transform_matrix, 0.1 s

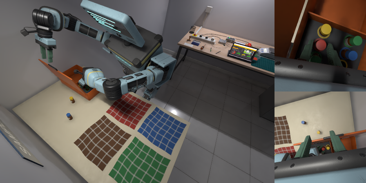R 564 -210 389, 36 8 -93, 23 -97 1, 50. L 423 -208 76, 17 -47 -87, -94 -34 0, 37. Base. Camera 638 592 831, -49 -45 -74, -72 69 6
right matrix: 0.904 0.228 0.361 0.564 0.216 -0.974 0.075 -0.210 0.369 0.010 -0.929 0.389; gripper: 0.050
left matrix: 0.297 -0.939 0.173 0.423 -0.814 -0.344 -0.469 -0.208 0.499 -0.001 -0.866 0.076; gripper: 0.037
base: 0.000 0.000 0.000

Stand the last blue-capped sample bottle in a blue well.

left matrix: 0.297 -0.939 0.173 0.423 -0.814 -0.344 -0.468 -0.208 0.499 -0.001 -0.867 0.080
